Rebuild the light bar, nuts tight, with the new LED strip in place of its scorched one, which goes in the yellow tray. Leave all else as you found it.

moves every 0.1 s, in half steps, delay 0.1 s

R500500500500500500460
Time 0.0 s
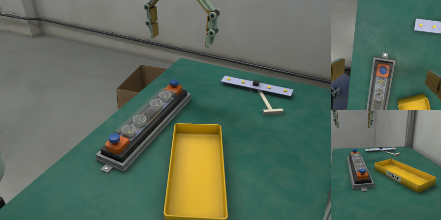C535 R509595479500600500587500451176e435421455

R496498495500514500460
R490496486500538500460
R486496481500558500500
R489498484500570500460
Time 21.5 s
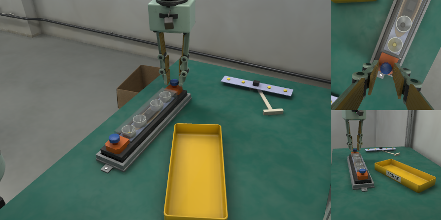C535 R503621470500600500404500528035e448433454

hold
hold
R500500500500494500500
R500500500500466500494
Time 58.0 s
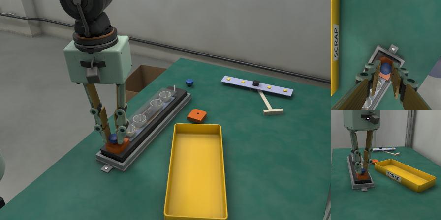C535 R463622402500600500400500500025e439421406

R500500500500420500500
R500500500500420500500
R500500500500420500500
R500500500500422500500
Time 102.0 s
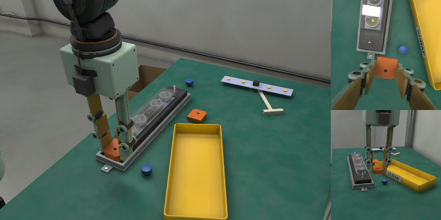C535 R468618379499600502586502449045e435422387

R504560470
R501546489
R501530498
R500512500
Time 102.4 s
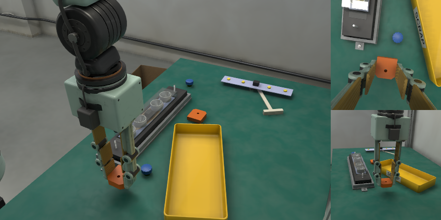C535 R469629373499600501586501449045e442430383

hold
hold
R500500500
R500502500
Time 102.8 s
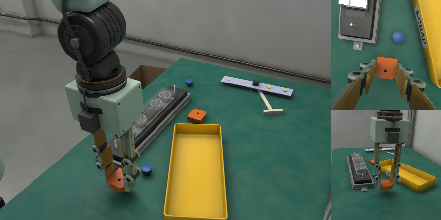C535 R469630373500600500586500449045e443430383

R500510500
R500520500
R502528499
R500528500
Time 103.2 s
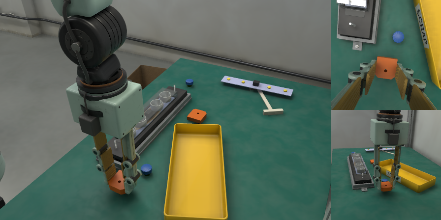C535 R469632373500600500586500449045e445432382

R500524500
R500516500499500498516
hold
R498502501500500500500
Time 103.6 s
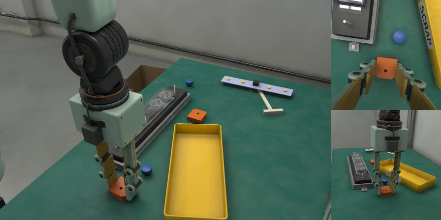C535 R469637373500600500586500449047e448437380

hold
hold
hold
R500482500
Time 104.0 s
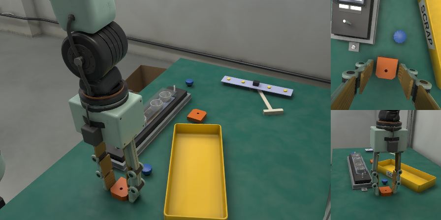C535 R469637373500600500586500449061e448437380

R501464502500500500509
R503438510
R506424521
R508422545
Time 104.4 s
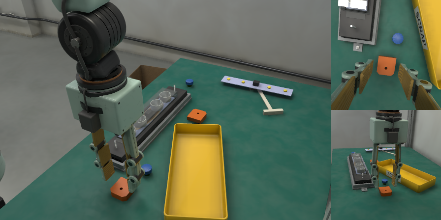C535 R469625375501600500586500449071e440427386

R514434567
R519454584
R519470592
R523484598
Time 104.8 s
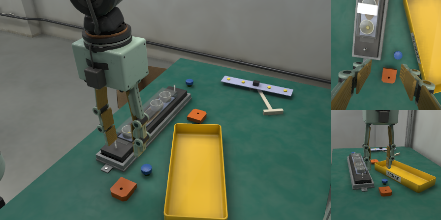C535 R473614392500600499586499449071e434418401

R523492599
R521498600
R521502600
R522504602
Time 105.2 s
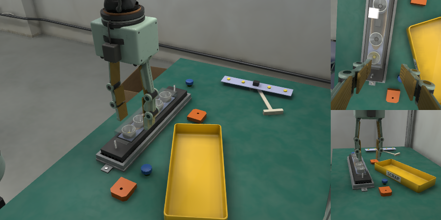C535 R478613413500600498586499449071e436418417

R521508598
R518512588
R516514572
R510514551
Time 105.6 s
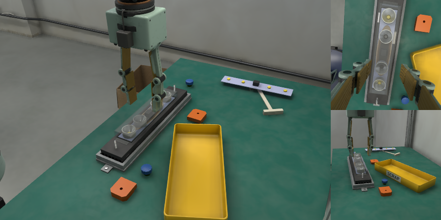C535 R482615432500600498586499449071e438420430

R506516529
R504510514
R501504504
hold
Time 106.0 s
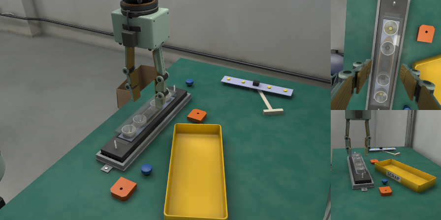C535 R483617436500600499586500449071e440422432

hold
R500520500
R498536501
R500542500
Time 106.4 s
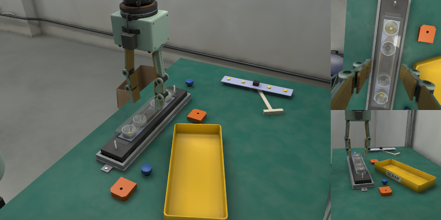C535 R483621436500600500586500449071e443425432

R498532501
R500524500
R500518500
R500508500
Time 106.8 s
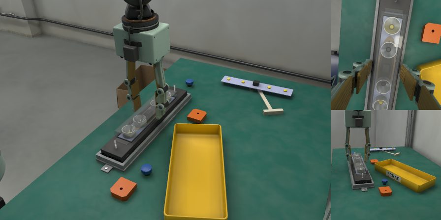C535 R482626436500600500586500449071e448429433

hold
R500500500
R500500500500500500481
hold
hold
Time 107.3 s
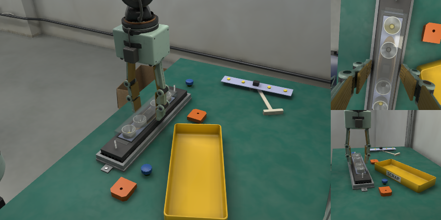C535 R483627436500600500586500449068e448429433

hold
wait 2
R500500500500500500495
hold
hold
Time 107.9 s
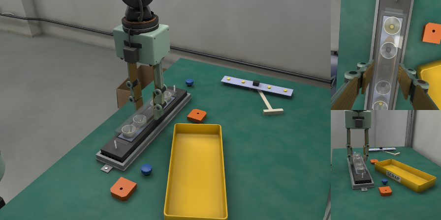C535 R483627436500600500586500449055e448429433

R500476500
R504452501
R532440504500494500500
R571448508500488500500
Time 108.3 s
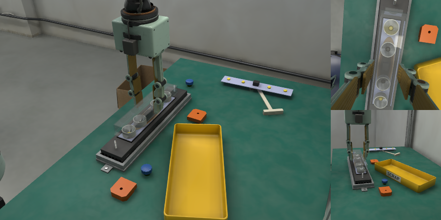C535 R485618436501600500587499451055e442424432

R596466511499480502500
R607482512500472500500
R613494513501468498500
R611498513501468496500
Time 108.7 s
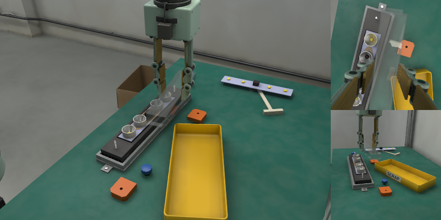C535 R507613439497600500595502468055e447428433

R613504513500468494500
R611512513500468494500
R609524512501468496500
R601538512501468496500
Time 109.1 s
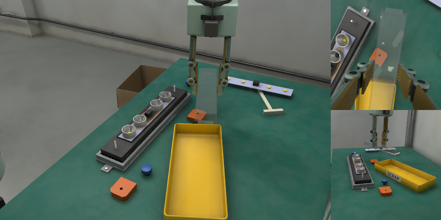C535 R528614441498600500599502489055e455436434

R581552509500476494500
R556560507502484493500
R530552504502492493500
R511538501500496494500
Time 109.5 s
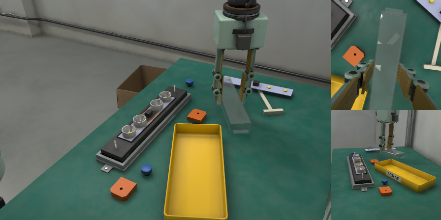C535 R544626443498600500600502506055e468453435

R500518500
hold
hold
R501510502
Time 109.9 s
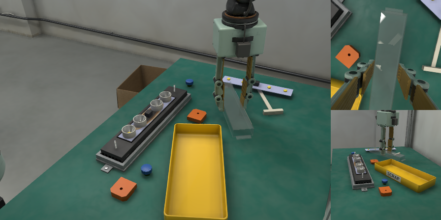C535 R545629443500600500600500507055e469454435

R501522502
R500530500
R500528500
R500524500
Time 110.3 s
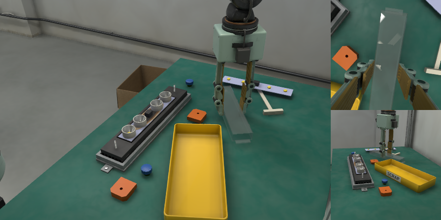C535 R545634443500600500600500507055e471458436

R500516500500500500515
R500506500
hold
hold
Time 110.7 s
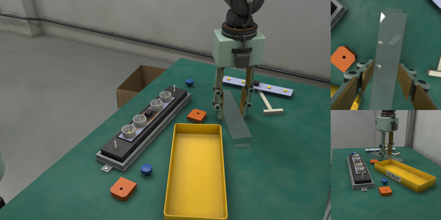C535 R545636443500600500600500507070e472459436

hold
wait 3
R500478500
R498454499500502500460
R482426497500506500500
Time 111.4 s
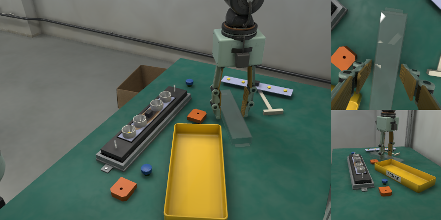C535 R545633443500600500600500507070e470456436

R464418495500512500500
R436426493501520502500
R412448491501528502500
R397472489501532502500
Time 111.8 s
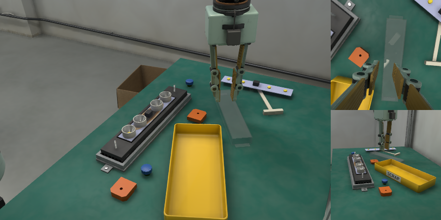C535 R534617442501600500600499495030e457439434

R391482488499532504500
R391492486500532506500
R391498486500534506500
R391502486499534504500
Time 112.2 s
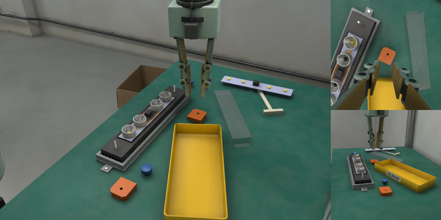C535 R514614440502600500596498474030e449430433

R393506488499530504500
R402510490500524506500
R416512490500516506500
R442516493499508504500
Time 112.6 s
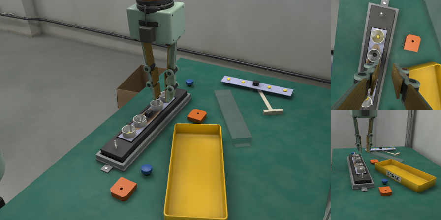C535 R489615437502600500587498451030e440422432

R466516497
R485510500
R496504499501500504500
hold
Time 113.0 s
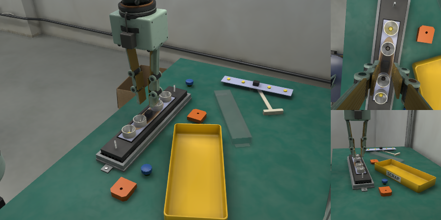C535 R482617436501600500586499449030e440422432

hold
R500524500
R501546498
R502550499
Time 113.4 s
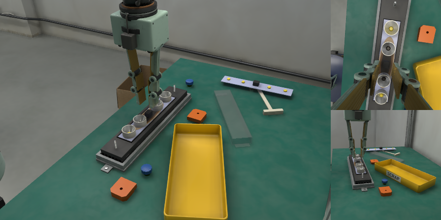C535 R482621436500600500586500449030e445426432

R500536500
R500520500
hold
hold
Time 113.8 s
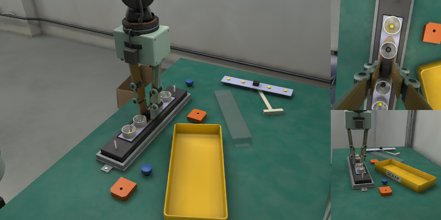C535 R483628436500600500586500449030e449430432

R500500500500500500480
R500500500
hold
hold
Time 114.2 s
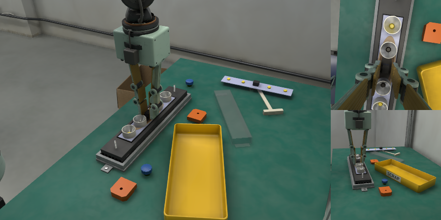C535 R483628436500600500586500449015e449430432

hold
hold
R500500500500500500495
R500500500500500500504
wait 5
R500492500
R501480498
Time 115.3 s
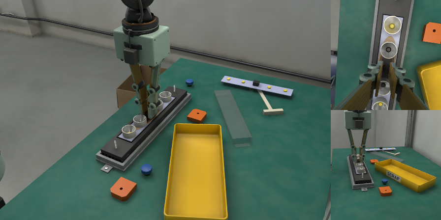C535 R483627436500600500586500449015e448430432

R513464480500498500500
R526458458500494500500
R538466434501488502500
R549480420500480500500
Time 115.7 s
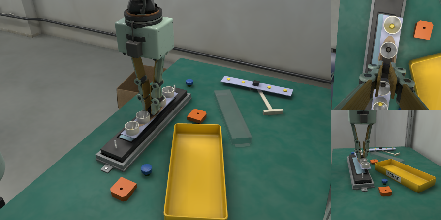C535 R488619427500600501589501454015e444425425

R555490412498476501500
R552494411498476499500
R554500410497476497500
R552502411497476497500
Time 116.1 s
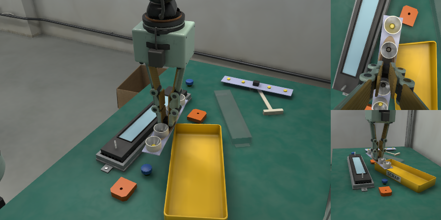C535 R499618408499600502596502471015e447428412

R555504412495476497500
R551510413495476497500
R545518423497482497500
R537520438497488497500
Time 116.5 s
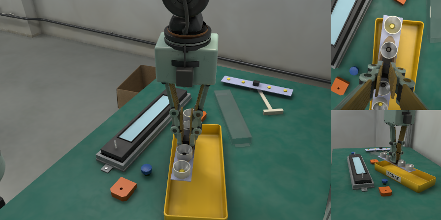C535 R510620390499600502599501487015e451434400

R525524462
R514522482
R503514495
R500504500
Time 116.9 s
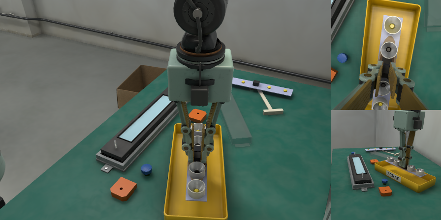C535 R514624384500600501599500490015e454438396

hold
hold
R499518504
R500536508
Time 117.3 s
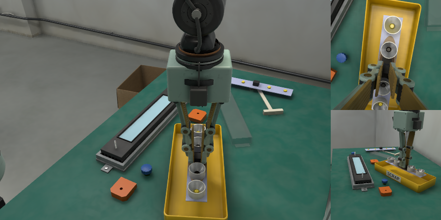C535 R514625384500600500599500490015e455439397

R500548506500498500500
R499546502
R500536500
R500522500
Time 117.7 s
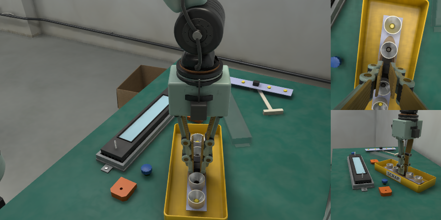C535 R514635385500600500600500491015e461446396

R500508500
hold
hold
R500500500
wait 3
R500500500500500500515
hold
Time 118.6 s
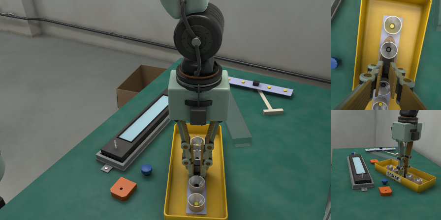C535 R514636385500600500600500491015e461446396

hold
hold
hold
hold
R500484500
